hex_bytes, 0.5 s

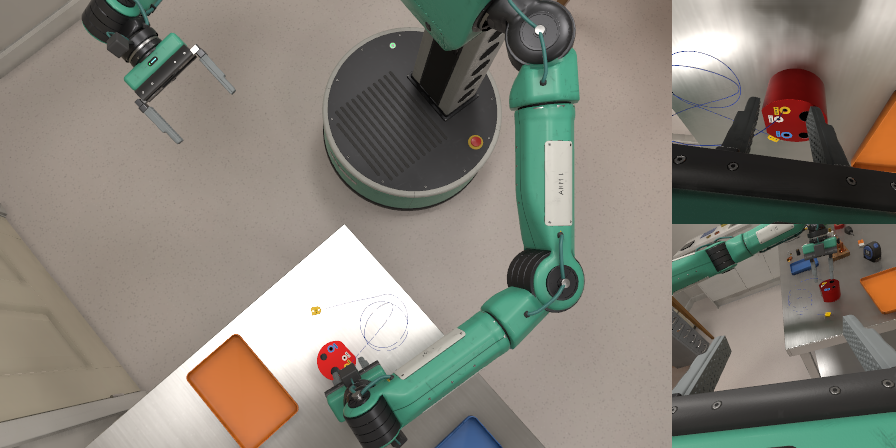R -221 962 382, 67 28 -68, -74 18 -65, 110. L 28 1203 -45, -14 94 32, -86 5 -51, 46. Camera 2121, 0 98 20, 100 0 0

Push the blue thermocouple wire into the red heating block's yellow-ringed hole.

80080080080080080000095D7F04FD7C87CD8174F0
